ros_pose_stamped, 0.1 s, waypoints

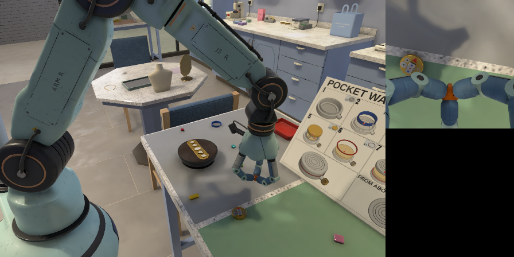R 368 -300 81, -1 0 -100, 79 -61 0, 9, tips 0 -12 132, 11 6 132, -11 6 132. Camera -71 -554 534, 58 64 -51, 72 -69 -5
pose: {position: {x: 0.3679, y: -0.2998, z: 0.0815}, orientation: {x: -0.898, y: -0.439, z: 0.003, w: 0.000}}
gripper: {position: 0.0092}
thumb: {thumb_x: 0.0000, thumb_y: -0.0123, thumb_z: 0.1319}
index: {index_x: 0.0109, index_y: 0.0063, index_z: 0.1321}
middle: {middle_x: -0.0113, middle_y: 0.0062, middle_z: 0.1316}

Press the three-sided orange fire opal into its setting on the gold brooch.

pose: {position: {x: 0.3758, y: -0.2241, z: 0.0906}, orientation: {x: -0.950, y: -0.313, z: 0.004, w: 0.004}}
gripper: {position: 0.0000}
thumb: {thumb_x: 0.0000, thumb_y: -0.0105, thumb_z: 0.1307}
index: {index_x: 0.0083, index_y: 0.0046, index_z: 0.1297}
middle: {middle_x: -0.0084, middle_y: 0.0048, middle_z: 0.1296}
